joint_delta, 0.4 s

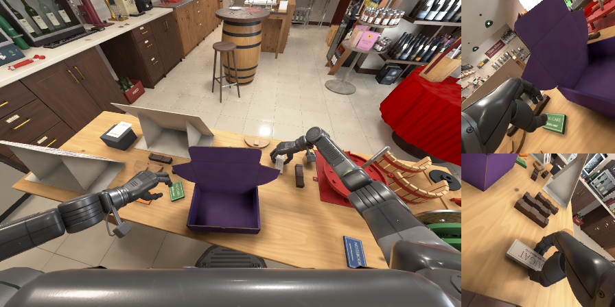R joints 43 32 -40 55 84 -69 -74, 528 -253 815, 0 0 -100, 28 96 0, 35, tips 15 21 124, 24 71 125, 7 71 125, -10 40 62, -21 40 55. L joints -50 82 10 137 9 -18 53, 310 242 947, 28 -19 -94, -77 54 -34, 29, tips 15 -24 124, 24 -68 125, 6 -69 125, -10 -40 66, -21 -39 60. Torso joints 378. Base. Head 0 52. Camera 67 1 1464, 62 0 -78, 0 -100 0

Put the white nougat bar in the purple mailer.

R501503500505499498504485t501511498i499493499m500494498r500500496l500500497 L500500500500500500500499t500500500r500500500l500500500 B500500500
